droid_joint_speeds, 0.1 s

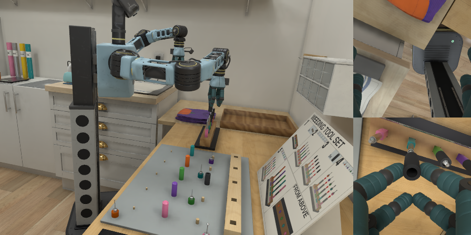R joints 86 43 -75 97 88 -102 -29, 493 -182 195, 0 0 -100, 14 99 0, 12, tips 18 -14 131, 19 14 131, -19 8 128, -19 -7 128. L joints 131 59 -107 115 -63 98 -35, 393 225 299, 0 0 -100, 0 -100 0, 112, tips 19 66 131, 19 -66 131, -19 -66 131, -19 66 131. Torso joints 622. Base. Camera 66 -1250 466, 22 93 -29, 98 -21 6

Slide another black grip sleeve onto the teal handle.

[-0.10, 0.06, -0.04, 0.08, -0.07, 0.10, 0.00, 1.00, 0.000, 0.000, 0.000, 0.000, 0.000, 0.000, 0.000, 0.000, 0.000, 0.000, 0.000, 0.000, 0.00, 0.00, 0.00, 0.00, 0.00, 0.00, 0.00, 0.00, 0.000, 0.000, 0.000, 0.000, 0.000, 0.000, 0.000, 0.000, 0.000, 0.000, 0.000, 0.000, 0.000, 0.000, 0.000, 0.00]
